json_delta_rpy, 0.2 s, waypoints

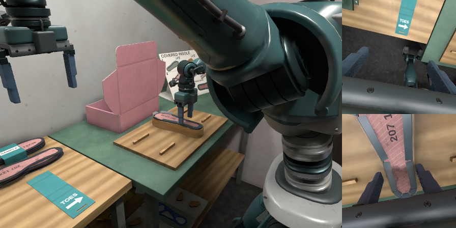R 422 -196 81, -1 0 -100, -1 -100 0, 62. L 450 337 340, 0 0 -100, 0 -100 0, 110. Base. Camera -17 563 483, 51 -76 -40, -83 -56 1

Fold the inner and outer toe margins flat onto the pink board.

{"right": {"position": {"x": 30.3, "y": 0.0, "z": 0.0}, "rotation": {"roll": -0.1, "pitch": -0.5, "yaw": 0.0}, "grip": 0.93}, "left": {"position": {"x": -0.1, "y": 0.1, "z": -0.5}}}
